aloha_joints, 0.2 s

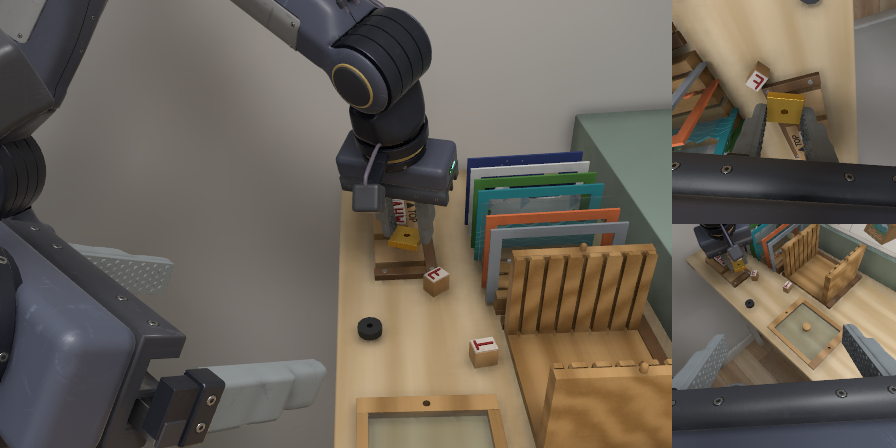R joints -25 -18 -16 125 17 38 125, 377 -138 269, 53 58 -62, 72 -69 -4, 110. L joints 1 36 19 95 -53 66 -72, 511 194 83, 12 25 -96, -91 42 0, 32. Torso joints 459. Camera 451 -374 488, -3 82 -57, 100 -2 -8
[0.012, 0.629, 0.334, 1.653, -0.919, 1.143, -1.248, 0.29, -0.428, -0.312, -0.283, 2.180, 0.301, 0.660, 2.190, 1.00, 0.459]

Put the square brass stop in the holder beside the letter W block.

[0.018, 0.633, 0.253, 1.623, -0.901, 1.189, -1.061, 0.01, -0.428, -0.312, -0.283, 2.180, 0.301, 0.660, 2.191, 1.00, 0.459]
